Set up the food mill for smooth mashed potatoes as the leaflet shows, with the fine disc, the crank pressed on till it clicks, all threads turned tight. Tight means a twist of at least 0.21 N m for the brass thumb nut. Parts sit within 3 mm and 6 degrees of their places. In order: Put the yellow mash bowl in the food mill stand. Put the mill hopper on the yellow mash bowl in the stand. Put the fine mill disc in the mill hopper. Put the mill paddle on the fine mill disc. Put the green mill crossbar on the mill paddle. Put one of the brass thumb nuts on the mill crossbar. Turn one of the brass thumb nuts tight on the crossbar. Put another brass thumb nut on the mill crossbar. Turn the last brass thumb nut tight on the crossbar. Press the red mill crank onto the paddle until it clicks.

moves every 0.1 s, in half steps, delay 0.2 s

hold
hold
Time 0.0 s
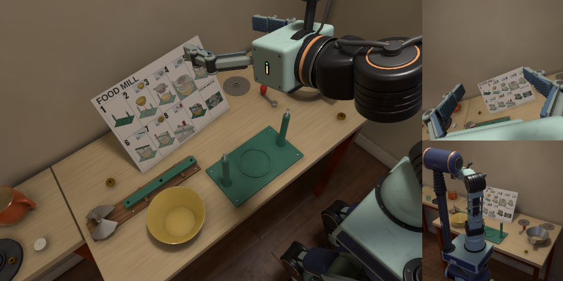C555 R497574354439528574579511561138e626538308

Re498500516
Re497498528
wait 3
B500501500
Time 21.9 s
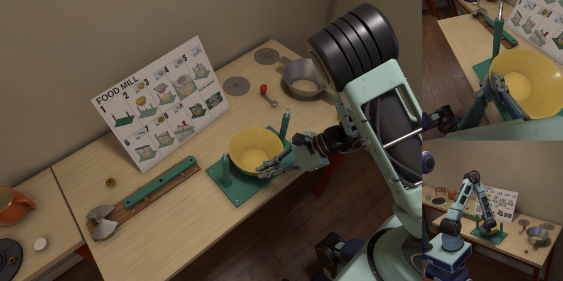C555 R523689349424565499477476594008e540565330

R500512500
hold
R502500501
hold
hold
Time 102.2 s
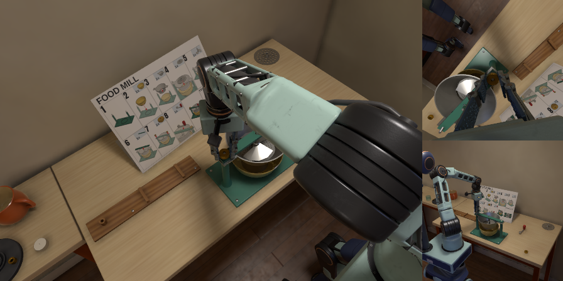C555 R494661350500600498401500514028e524558275

R502500504502612497500
R502500504500610497500
R503500502500610497500e465544480
R503502502500612497500
R503502502500610497500
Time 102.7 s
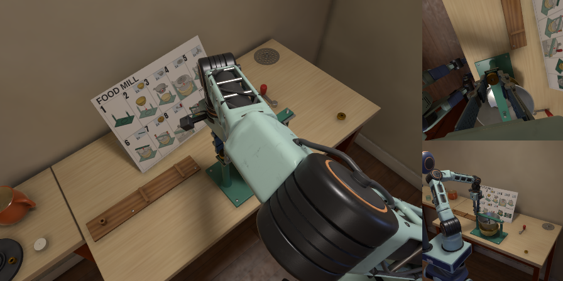C555 R494661350500600499461501592028e515567269

R504502501500610497500e469546485
R503502500500612497500
R503502500500612497500
R503502500500612497500e476544492
R503502500500598497500
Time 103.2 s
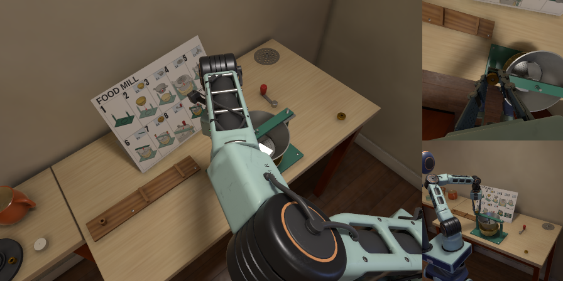C555 R494661350500600499560501580028e508578265

R501502498500576497500
R501500498500548497513
R501500498500522497500
hold
hold
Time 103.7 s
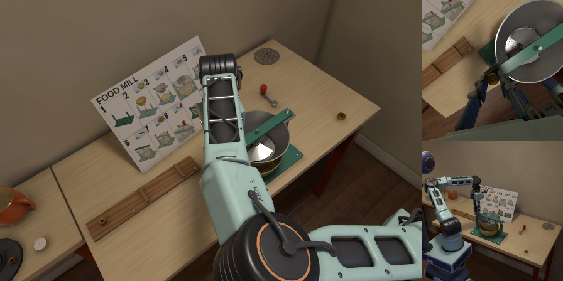C555 R494661350500600499597500523033e505584264

R500502500500486500500
R500502500500466500500e502494501
R500500500500440500500
R500500500500414500500
R500498500499398502500e520466507
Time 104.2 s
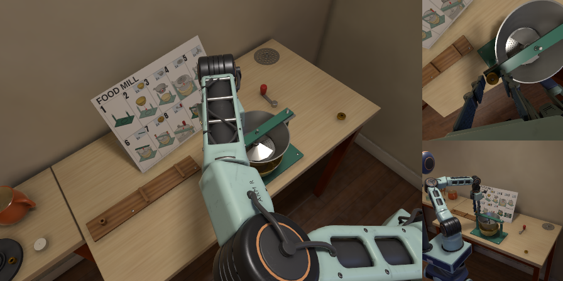C555 R494661350501600499592499539042e506582264

R502498501499392502500
R502500501500392500500
R500500500500392500500e523462512
R500500500499394502500
R498500499499394502500e525462516
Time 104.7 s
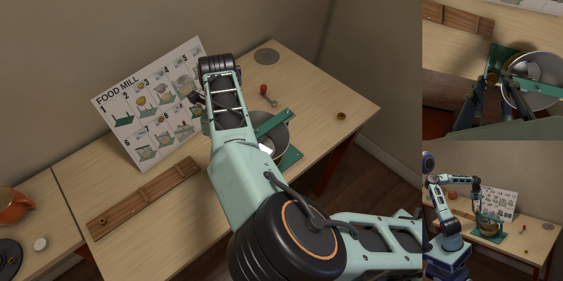C555 R494661350501600499521501598042e512572267

R500498500499394502500
R500498500500392500500
R500500500500394500500e529468519
R498500499499394502500
R500500500499394502500e529470521
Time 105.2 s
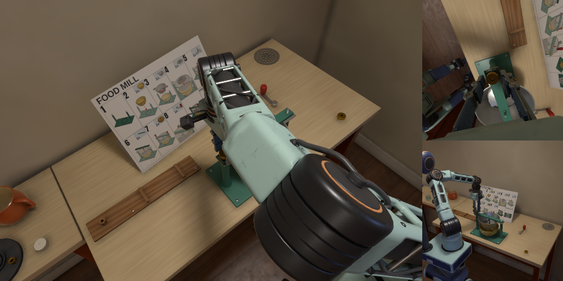C555 R494661350501600499429502570042e520562272

R502498501499394502500
R500500500500392500500
R499500502500394500500e529474524
R500498500499392502500
R500498500499394502500e528480523
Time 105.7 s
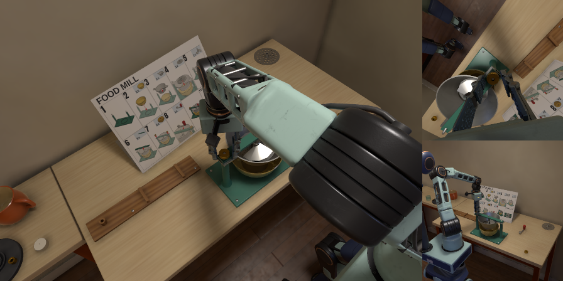C555 R494661350501600499403501477042e528554279

R500500500499392502500
R498500499500394500500
R500500500500394500500
R500500500500394500500e520488520
R500500500499394502500
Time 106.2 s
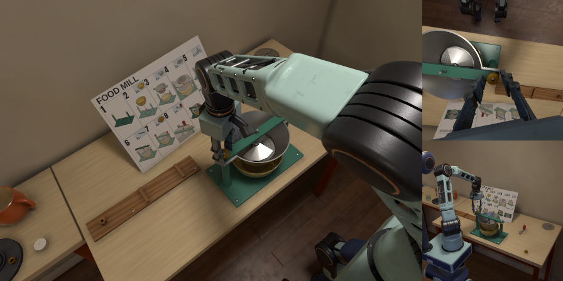C555 R494661350501600499468499405042e536549286

R500500500499392502500
R500498503500394500500e519490519
R500498500500394500500
R498500499499394502500
R502500501499392502500e517494515
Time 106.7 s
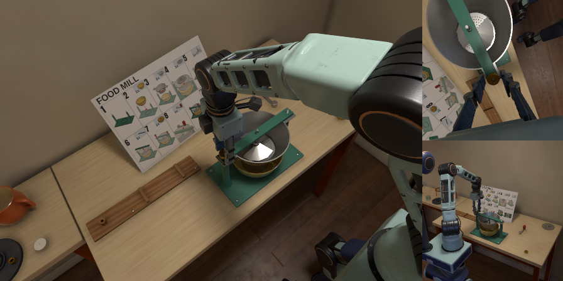C555 R494661350502600499562498422042e541546291

R500500500500394500500
R498500499500394500500
R499500502499394502500
R502500501499394502500
R500500500500418500500
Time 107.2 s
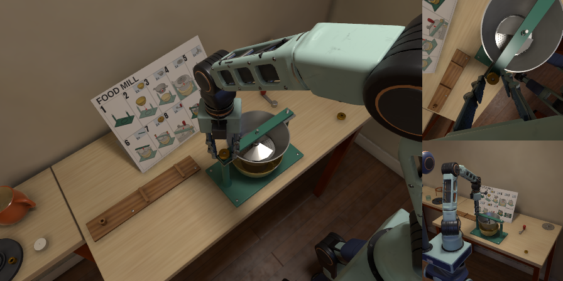C555 R494661350501600499599499511042e545545296

R500500500500460500500
hold
hold
hold
R500500500500502500460
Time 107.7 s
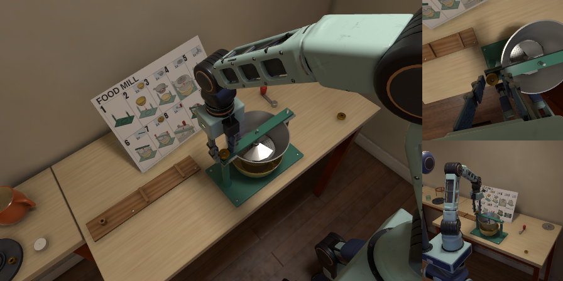C555 R494661350501600499583500556042e547545298

R500500500500500500460
R500500500500500500460
hold
hold
hold
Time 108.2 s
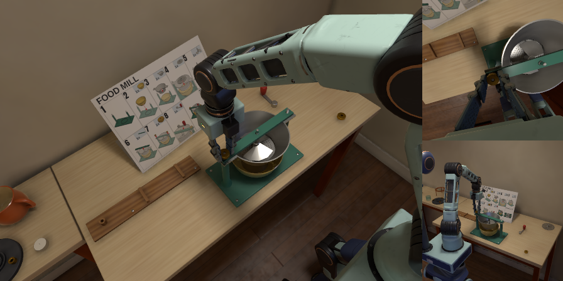C555 R494661350501600499583500556028e547545298

R502500501500512500500e496500492
R502500501500534500500
R503500500500562500500
R501500498500590500500
R501500498500606500500
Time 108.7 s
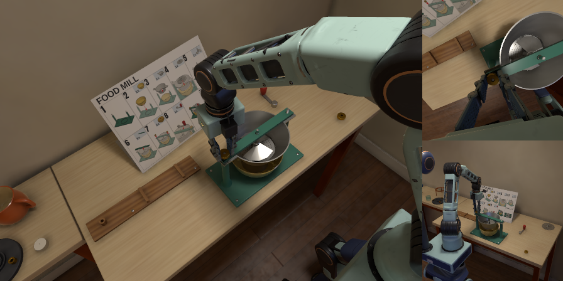C555 R494661350501600499594499534028e546545297

R500500500501610498500e481506479
R500500500501610498500
R498500499501610498500
R498500499501610498500e478508476
R497500500501610498500
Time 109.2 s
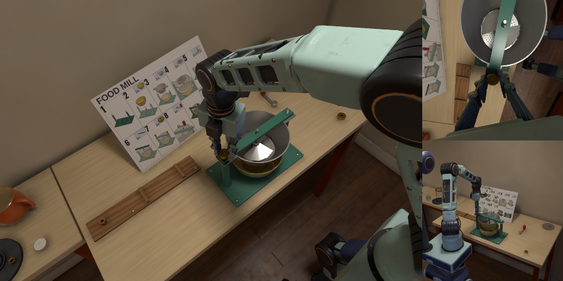C555 R494661350501600499578499437028e542546292

R497500500501610498500
R497500500500610500500e475512477
R497500500500610500500
R496500502500610500500
R496500502500608500500e472518477
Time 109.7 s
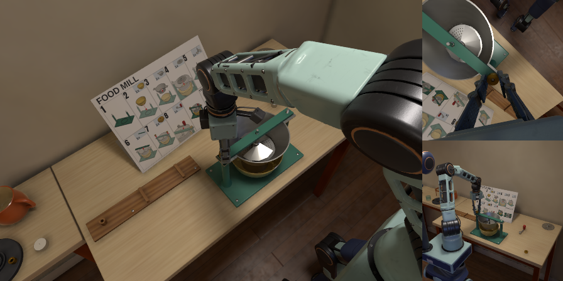C555 R494661350501600499485499401028e536549286

R498500503500612500500
R498500503500610500500
R498500503501612498500e465524474
R498500503501612498500
R499500504501610498500e465530474
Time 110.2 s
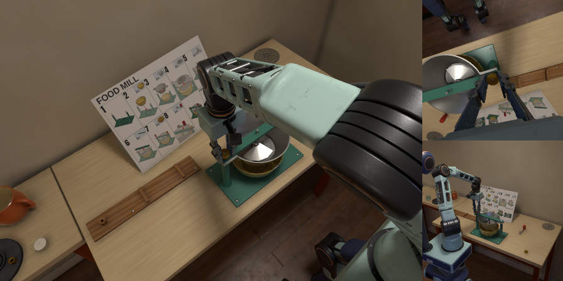C555 R494661349501600499408500462028e529553279

R499502504501610498500
R501502506501612498500e463536473
R502502504501612498500
R502502504501610496500
R502502504501608496500e465544477
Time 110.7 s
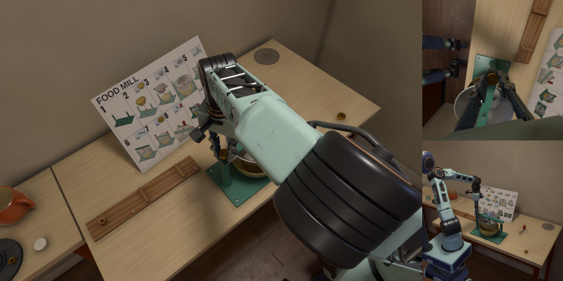C555 R494661350500600499421501561028e520561272

R503502502501612496500
R503502502500610497500
R504502501500612497500e467546484
R504502501500610497500
R504502501500612497500
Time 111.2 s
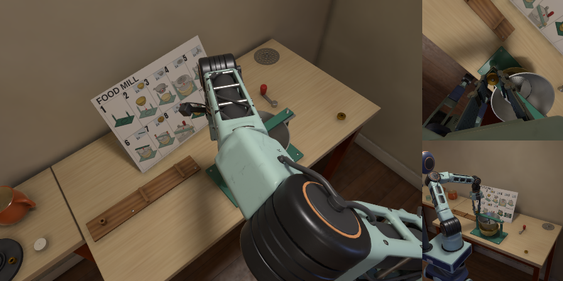C555 R493661350500600499511501599028e512572267

R503502500500600497500e474542491
R503502500500580497500
R503502500500554497500
hold
R501500498500506500500
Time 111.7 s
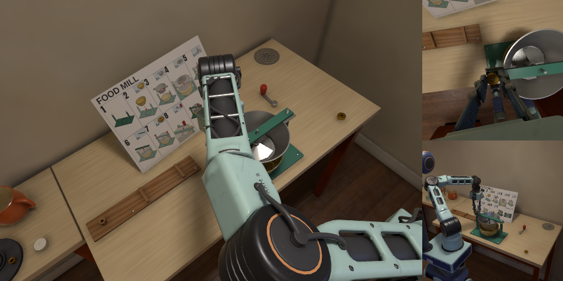C555 R494661350501600499578500563029e507580264

R500500500500502500500
hold
hold
R500500500500524500500
R500500500500544500500
R500500500500534500500
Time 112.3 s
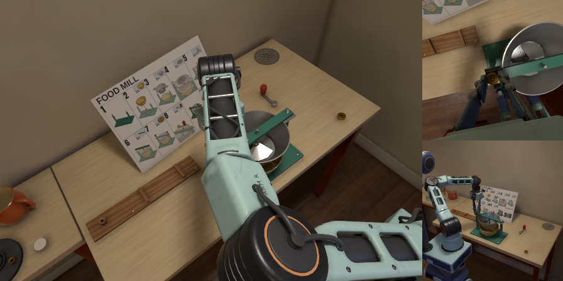C555 R494661350501600499583500555028e507581264

hold
hold
R500500500501526498500e492516497
R500500500501546498500
R500500500500536500500
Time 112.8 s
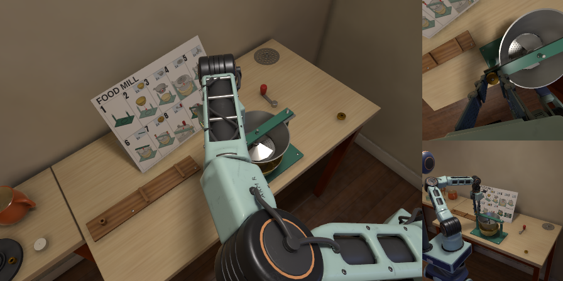C555 R494661350501600499593500538028e506583264

hold
hold
R500500500500502500525
hold
hold
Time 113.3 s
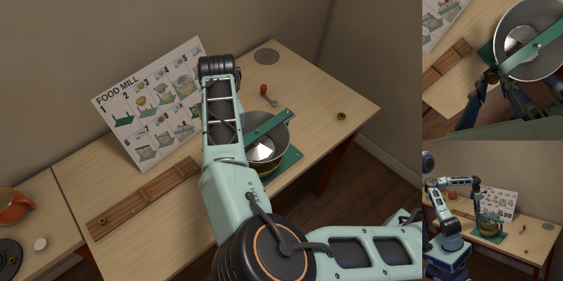C555 R494661350501600499597499524029e505584264

hold
hold
hold
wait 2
R503484500
R509468502500496500500
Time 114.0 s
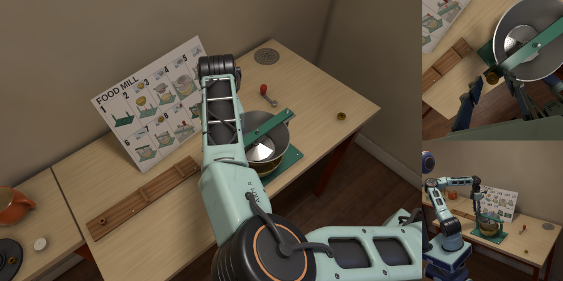C555 R494661350501600499597499523054e505585264

R531456508500484500500
R555456516500470500500e517466510
R582476523500458500500
R595504525500450500500
R603516529501446498500
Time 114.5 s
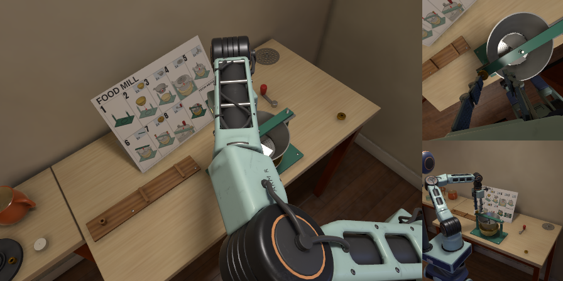C555 R503652352501600499592500538054e508579265

R605518530501444498500
R605518530501444498500e525462543
R605518530501446498500e528464550
R603518529501446498500e534462555
R601518532501444498500e541460560
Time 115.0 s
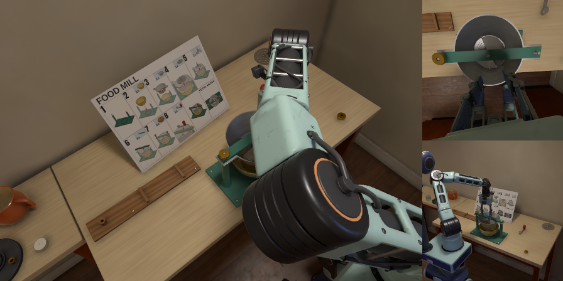C555 R530656360500600500562500578054e515567274

R600516539501444498500e544464569
R596516545501444498500e544470575
R590518556501444498500e546478583
R586518566501444498500e547488589
R581516572501444498500e545498590
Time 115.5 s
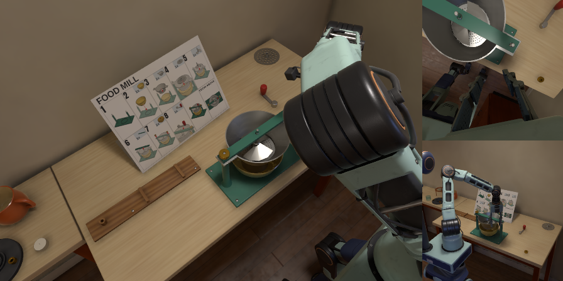C555 R560662372500600500510500599054e529556297

R576516576501444498500e545506590
R575516577501444498500e545512588
R572516578503446500500e547518584
R574516579503446500500e550524581
R572518578503446500500e553528576
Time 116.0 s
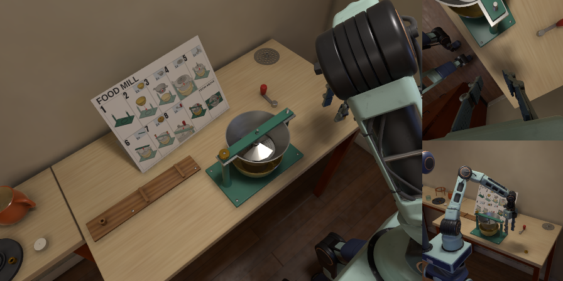C555 R581667392500600499459501591054e542558323

R570526574503444500500e556534576
R567540571503440500500
R552564558501442498500
R536584542501446498500
R519590524503454500500
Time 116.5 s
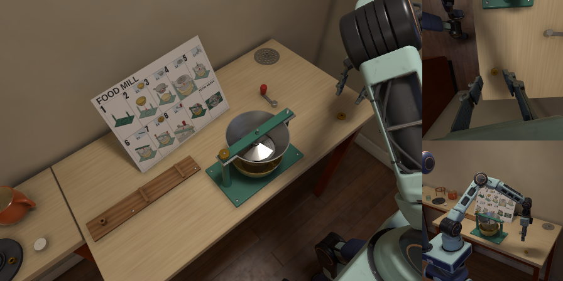C555 R599677411500600499418500557054e557569343

R507584510503464500500
R499562502503476500500
R498540499500486500500
R498518499500494500500
hold
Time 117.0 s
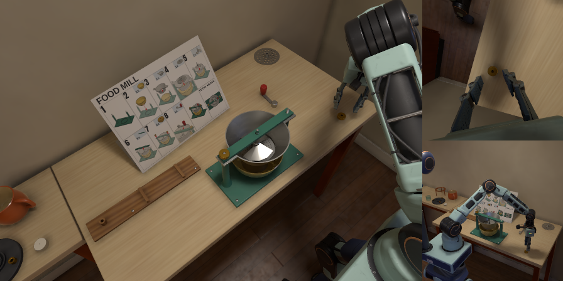C555 R602696414500600499405500531054e563577351

R498500499
hold
hold
hold
R500516500e494512505
R500530500
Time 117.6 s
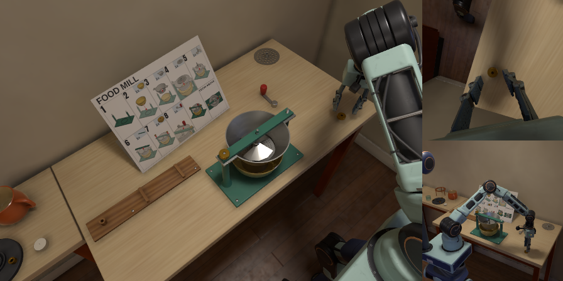C555 R602697413500600500405500530054e563577351

R499536502
R500532500
R500528500
R500524500
R500516500
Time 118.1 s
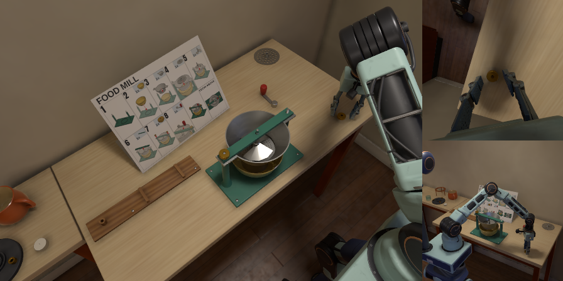C555 R602705413500600500405500530054e563582354

hold
hold
R500498500500500500460
R500500500500500500460
R500500500500500500460
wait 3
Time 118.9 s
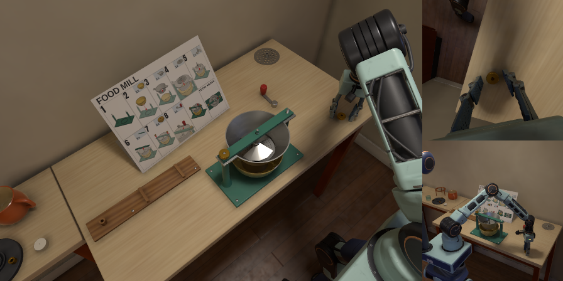C555 R602707413500600500405500530054e563583355

R499500502500498500460
R499500502500498500460
R500500500
hold
R500498500
